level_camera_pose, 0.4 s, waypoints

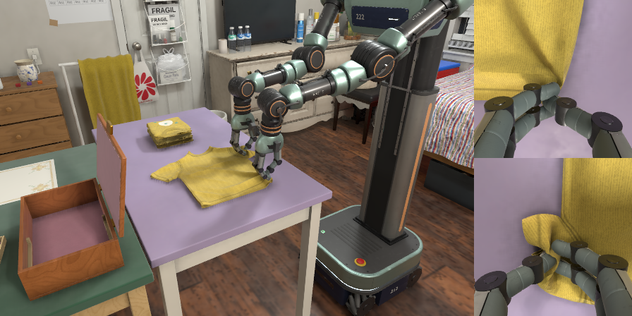R 11 547 1112, 2 100 -3, -88 0 -48, 0, tips 0 -5 141, 12 7 145, -12 7 145. L 77 526 901, -5 100 9, 88 0 48, 0, tips 0 -2 141, 12 -1 144, -12 -2 144. Base. Camera 563, -1 46 89, 100 3 0
R503637528502600497412500452000t500500500i500500500m500500500 L519632475495600509588500548000t500500500i500500500m500500500 B500500500

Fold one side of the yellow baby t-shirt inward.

R502635528503600496412500452000t500517490i500484493m500483492 L519631475495599510588500548000t500485490i500514493m500514492
